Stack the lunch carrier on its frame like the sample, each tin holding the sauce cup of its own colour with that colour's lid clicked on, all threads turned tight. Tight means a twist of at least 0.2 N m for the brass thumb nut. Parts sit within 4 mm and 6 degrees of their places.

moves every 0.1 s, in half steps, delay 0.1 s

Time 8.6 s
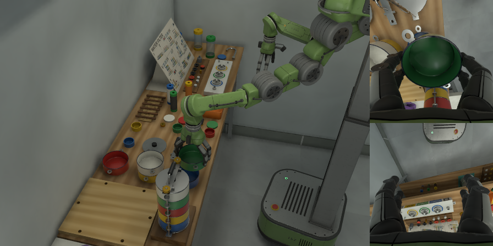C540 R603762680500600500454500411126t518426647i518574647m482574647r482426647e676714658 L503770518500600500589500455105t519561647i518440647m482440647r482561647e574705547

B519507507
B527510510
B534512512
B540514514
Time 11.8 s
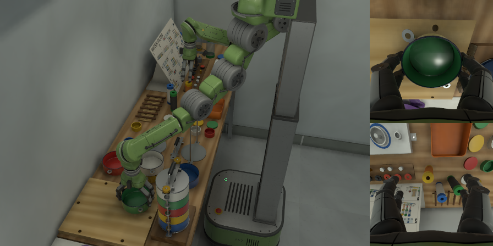C540 R502762667500600500474500403126t518426647i518574647m482574647r482426647e578714661 L446796487500600500596500474105t519561647i518440647m482440647r482561647e507715531

hold
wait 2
L503498501
L500498500
hold
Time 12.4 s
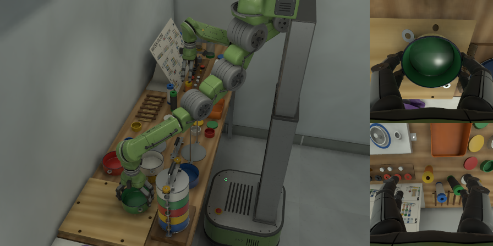C540 R502762667500600500474500403126t518426647i518574647m482574647r482426647e578714661 L446796487500600500596500474105t519561647i518440647m482440647r482561647e506714531

hold
hold
hold
R493498529t500505500i500495500m500495500r500505500e484506502 Lt500496501i500507501m500507501r500492501
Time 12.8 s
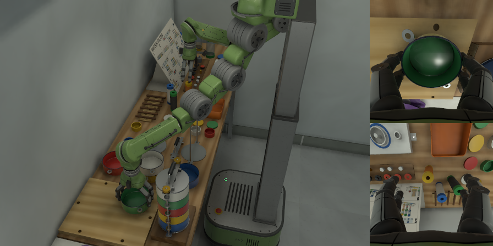C540 R502762667500600500474500403126t518426647i518574647m482574647r482426647e578714661 L445796487500600500596500474105t519561647i518440647m482440647r482561647e506714531

R479496559500502500500t500511500i500489500m500489500r500511500e466506507 Lt500499500i500500501m500500501r500500501
R468494585t500511500i500489500m500489500r500511500e452500514 Lt500501500i500499500m500499500r500501500e500494500
R463492604500502500500t500509499i500489499m500489499r500511499 L501488502t500502500i500499500m500499500r500501500
R465492614500504500500t500506500i500489500m500489500r500511500 L502468504t500502500i500498500m500498500r500502500
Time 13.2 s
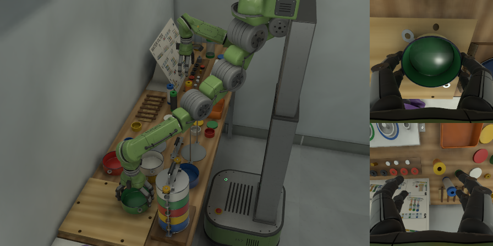C540 R496761684500600499473500404105t518439647i518560647m482560647r482440647e569714664 L445795487500600500596500474109t519563647i518438647m482438647r482563647e506714531

R473494617t500505500i500491500m500491500r500509500 L503446507t500503500i500498500m500498500r500503500
R491492619503502501500t500506500i500495500m500495500r500505500 L503428533t500508500i500492500m500492500r500509500
R510494619503504501500t500505500i500500499m500500499r500500499 L503424566t500509500i500490500m500490500r500509500
R536496613t500505501i500485500m500485500r500515500 L502434594
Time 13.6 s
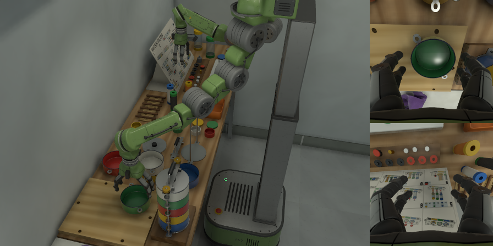C540 R493760709501600499470500405090t518446647i518552647m482552647r482448647e559711673 L445781494500600499596500474126t519571647i518430647m482429647r482572647e510715537

R555496607501504502500t500498500i500499500m500499500r500501500 L502448614
R569498599t500501500i500499500m500499500r500501500 L506464623i500499500
R577500592503502501500i500506500m500506500r500494500 L510476624
R582500587502502499500i500503500m500503500e517490521 L519488624e515510531
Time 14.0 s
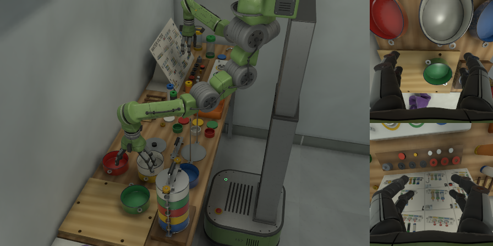C540 R507760731500600499468499405085t518448647i518549647m482549647r482451647e561710679 L446773519499600499596500474126t519574647i518426647m482426647r482574647e517718550

R582498587502504499500 L528496625
R582498587 L538502623
R582502587502502499500 L548506621
R582500587502504499500 L557508617
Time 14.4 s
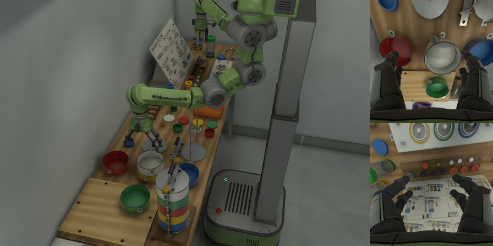C540 R524760750500600499466499406086t518448647i518551647m482551647r482449647e564708686 L453772546499600499596500474126t519574647i518426647m482426647r482574647e528722561

R582498587 L560510609
R582498587502502499500 L550510583
R582498587502504499500 L535508559
R578498584 L519506529
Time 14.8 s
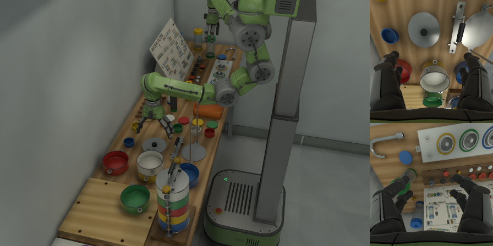C540 R542760770499600499464499407086t518448647i518551647m482551647r482449647e567706698 L464774565499600499596500474126t519574647i518426647m482426647r482574647e539726565

R574498580502502499500
R558496562 L502500499
R542496543504502498500
R521498519 L501500497
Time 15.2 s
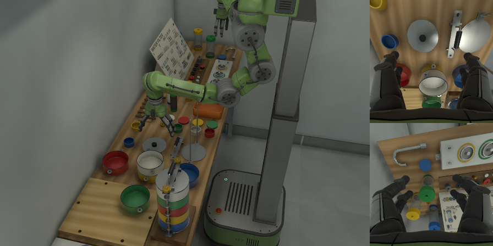C540 R555760784500600499463499407086t518448647i518551647m482551647r482449647e570703709 L464774566500600499596500474126t519574647i518426647m482426647r482574647e540726566

hold
hold
hold
R501498497500500500500
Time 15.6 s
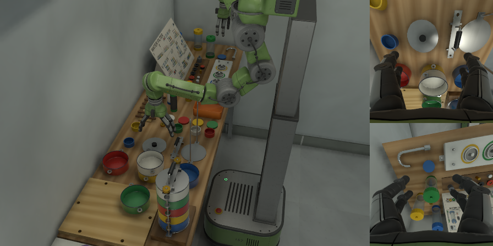C540 R556760785500600500462500407086t518448647i518551647m482551647r482449647e570703709 L464774566500600500596500474126t519574647i518426647m482426647r482574647e540726566

R502498499
L501500497
L500502496
hold
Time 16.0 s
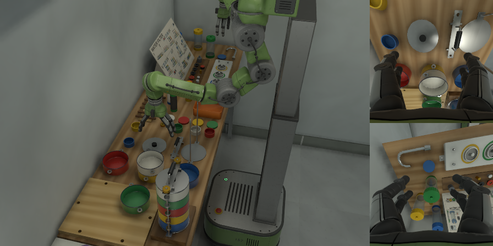C540 R556760785500600500462500407086t518448647i518551647m482551647r482449647e570703709 L464775566500600500596500474126t519574647i518426647m482426647r482574647e540726566

hold
hold
R502524499500508500500t500507500i500495500m500495500r500504500
R505552502500518500500e501518502
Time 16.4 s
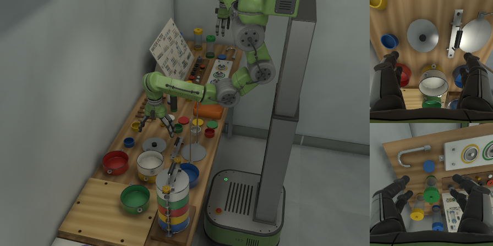C540 R556762785500600500460500408084t518450647i518550647m482550647r482450647e570704710 L464775565500600500596500474126t519574647i518426647m482426647r482574647e540726566

R506582504500526500500r500504500
R507602506500534500500i500497500m500497500r500504500 Le502490499
R509610505503536501500
R509604505503534501500t500501500i500498500
